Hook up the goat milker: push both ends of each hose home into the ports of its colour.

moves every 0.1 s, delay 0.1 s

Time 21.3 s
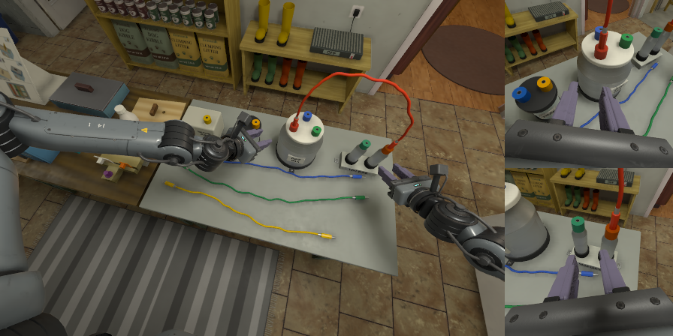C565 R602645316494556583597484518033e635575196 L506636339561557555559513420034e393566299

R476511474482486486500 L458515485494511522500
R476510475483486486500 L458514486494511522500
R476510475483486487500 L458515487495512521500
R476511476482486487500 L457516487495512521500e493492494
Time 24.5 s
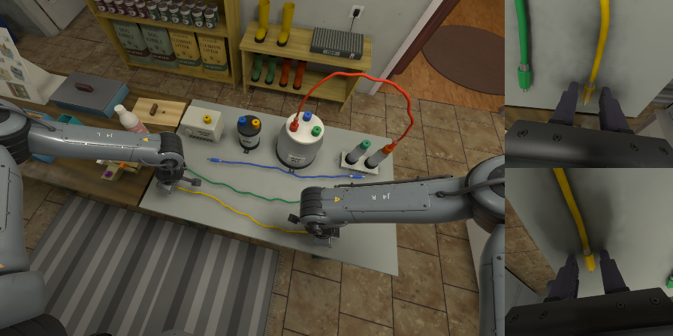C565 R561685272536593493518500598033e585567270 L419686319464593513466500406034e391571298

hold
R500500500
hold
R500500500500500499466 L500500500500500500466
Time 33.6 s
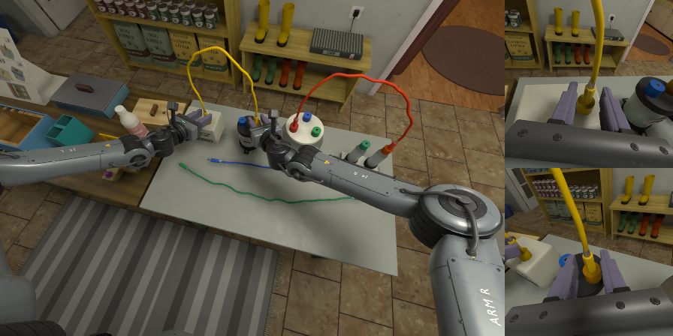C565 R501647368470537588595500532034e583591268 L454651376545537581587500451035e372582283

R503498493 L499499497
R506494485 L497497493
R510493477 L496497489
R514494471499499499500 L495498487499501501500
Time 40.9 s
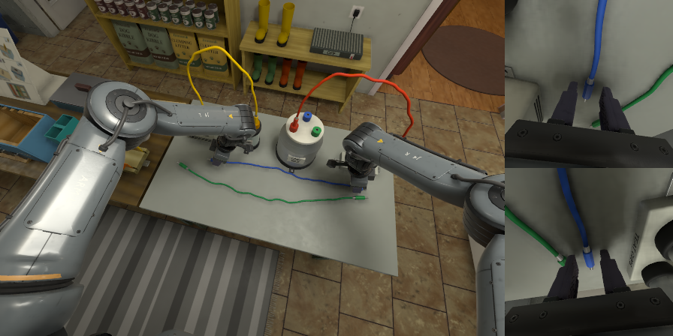C565 R598684316536593491525500597034e591576267 L461684345463593506484500401035e441574307

hold
R501501500 L499501500
hold
R500500500 L500500500
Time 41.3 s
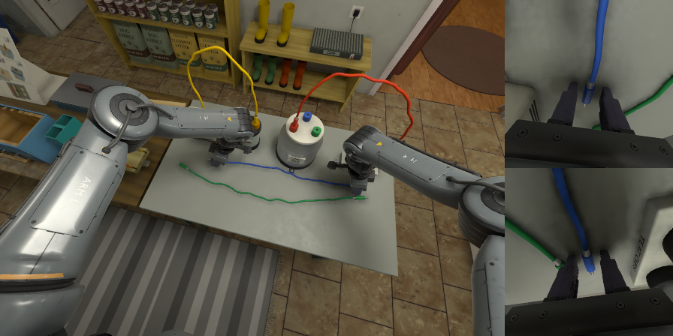C565 R599686316536593491525500597034e591577266 L460686345463593506484500401035e441574307

R500500500500500500465 L500500500500500500465
hold
hold
hold
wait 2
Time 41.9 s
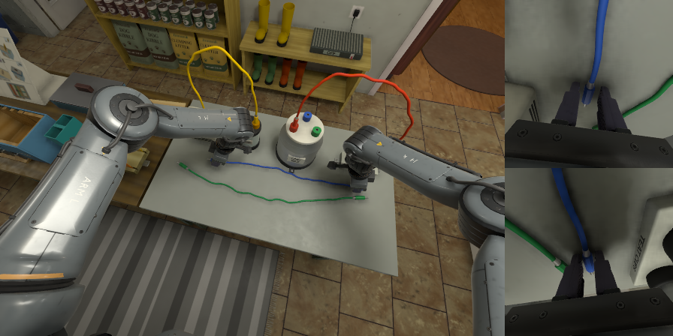C565 R599686316536593491525500597014e591577266 L460686345463593506484500401016e441574307

hold
hold
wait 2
R499491500 L500494500
R497481501 L501487500500499499500
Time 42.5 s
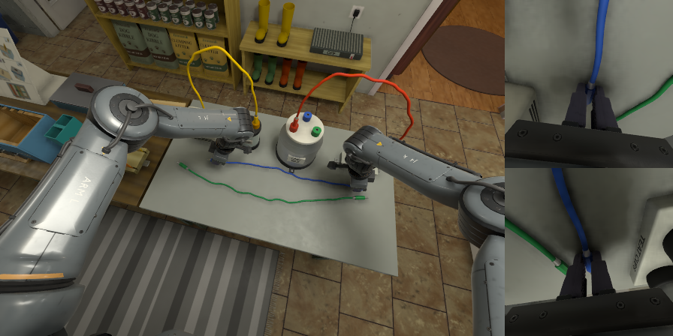C565 R599684316536593491525500597013e592576266 L460685345463593506484500401014e441574307

R495472504503502502500 L502480502501498496500
R492468505505505505500 L502477502503496493500
R490467507508507509500 L502476502504494489500
R488469509512509512500 L502476502506491485500
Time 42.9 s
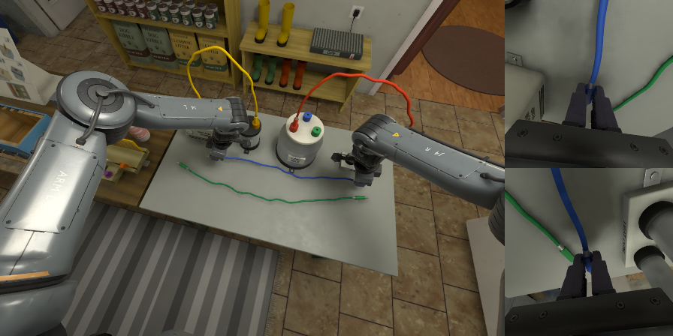C565 R596671318529596497531494595013e598567262 L461675346472596508490506401014e431566308

R486468510514510514500 L504474503507490481500
R484467511516511515500 L505472503508489480500
R483467512516511516500 L505471504508488480500
R482469512516511516500 L506471504508488479500
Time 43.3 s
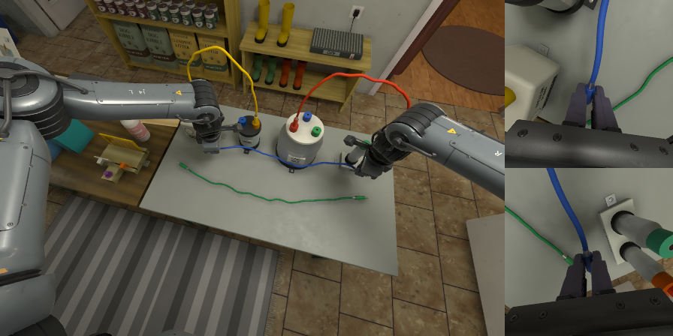C565 R589656323508598516549482585013e612561249 L463663347499598518511518402014e407559304

R481470513516512516500 L506472504508489479500e452495481
R480471514516512516500 L506473504508489479500
R480473514516511516500 L507474505508489479500
R480475513517511515500e516506476 L508476505509488479500
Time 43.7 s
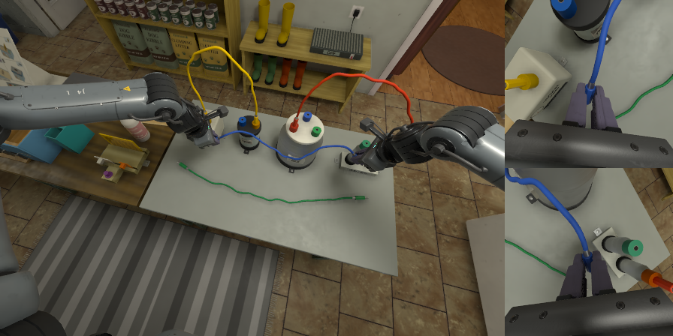C565 R580643329490591540568477569013e622562238 L466651349525591532534523409014e387559295

R479476513517512515500e513506479 L509478506509488479500
R479477514516512516500 L510479506508489479500
R479479515516511516500 L511480507508489479500
R479480515517511516500 L512483507509489480500
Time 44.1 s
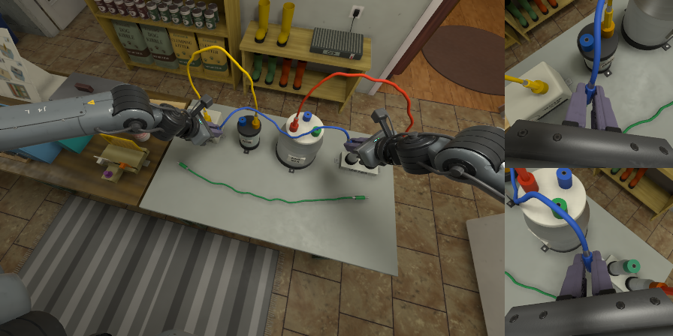C565 R571633335480574564584480550013e626566230 L470641352544574550557519420014e375565286

R480483515517512516500 L513486508509489480500
R480484516516512515500 L513488510509489479500
R479485517516511515500 L512490511509489479500
R478487519516510514500 L513493512508489480500
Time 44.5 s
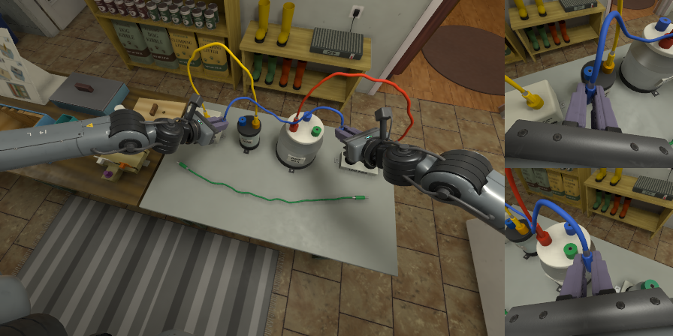C565 R561625342479551584595492529013e627574229 L476636356554551567575508434014e371572283

R474491525512508511500 L517498516506491485500e514515512
R471493532508506507500 L520501520505494490500e521511518
R474496534505503503500 L519502521e522506518
R481501530 L516505517
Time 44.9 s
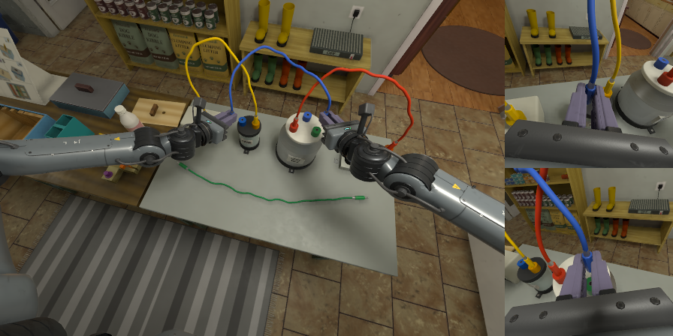C565 R550622355482536591598500520013e620580241 L484636364554537575581500442014e379577289

R488504524 L512505513
R493505518 L509505510
R497504510 L504502505
hold
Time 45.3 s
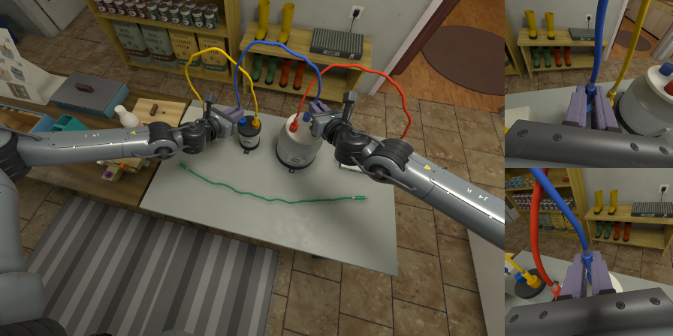C565 R546624363481536591598500520013e615581247 L488638369554537575581500442014e383578293

L500500500
hold
hold
hold
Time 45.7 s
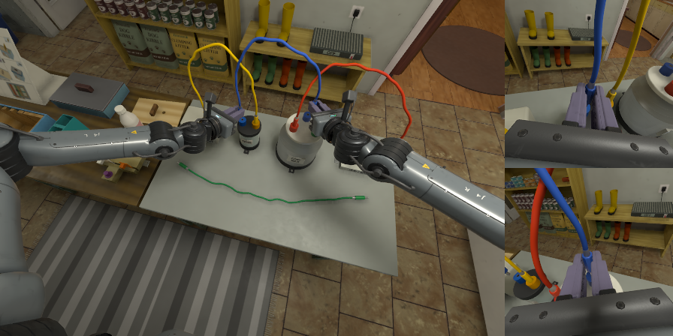C565 R546624363481536591598500520013e614581247 L488638369554537575581500442014e384579293

R499502502 L501502502
R499505505 L502505504
R499507505 L503506504
R499507504e497501503 L503507503
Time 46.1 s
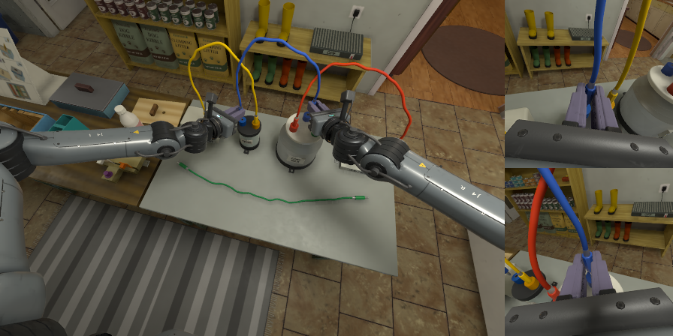C565 R546626365481536591598500520013e613582248 L488639370554537575581500442014e385579294

R499507502e497500503 L502507502
R500506501 L500506502
R500507501 L500506501
R499508500 L500508499
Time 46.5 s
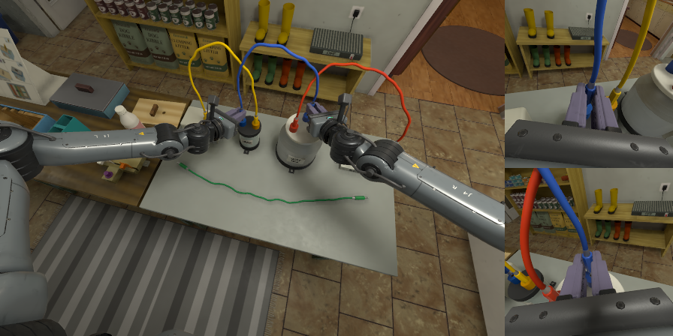C565 R546629366481536591598500520013e612583249 L489643371554537575581500442014e386581294

R500512499499500500500 L500511499
R501515498498500500500 L499514499
R501521496496500499500 L498519495497500502500
R502529493494500498500 L496525493495500504500
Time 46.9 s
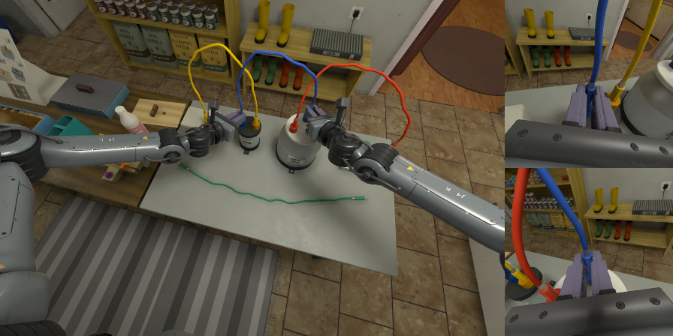C565 R545633366481536591598500520013e611585249 L489646371554537576581500442014e387584294

R502531491493500497500 L495528490494501505500
R502536490492500497500 L494532489494501506500
R502537489 L493530488
R502534489492500497500 L493531488
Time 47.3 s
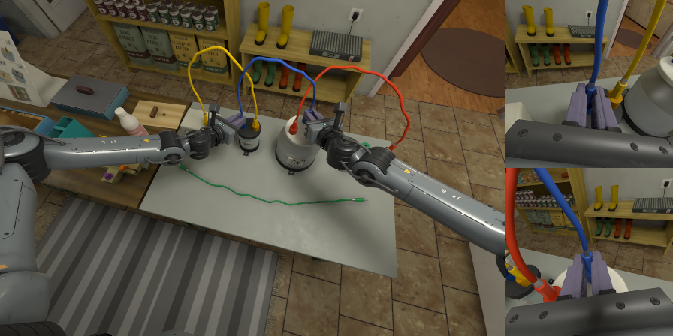C565 R545634365481536591598500520013e612587248 L489648370555537575581500441014e387585293

R502531490492500497500 L494528489494500505500
R502527492493500497500 L495524491495500505500
R501518494495500498500 L497516493496500503500
R501510497497500498500 L499508496497499502500
